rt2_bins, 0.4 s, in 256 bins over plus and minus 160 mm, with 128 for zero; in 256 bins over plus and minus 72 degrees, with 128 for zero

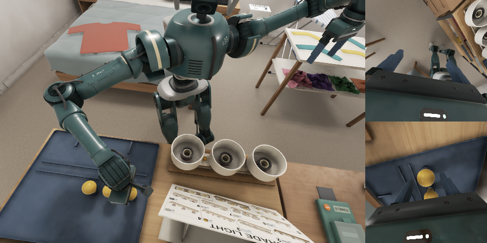R 407 -455 87, 0 0 -100, 83 -55 0, 68. L 351 332 401, 0 0 -100, 0 -100 0, 110. Base. Camera 609 -397 736, -50 31 -81, 45 89 7

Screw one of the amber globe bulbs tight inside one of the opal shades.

0 128 128 113 128 128 128 157 128 128 128 128 128 128 0 128 128 128
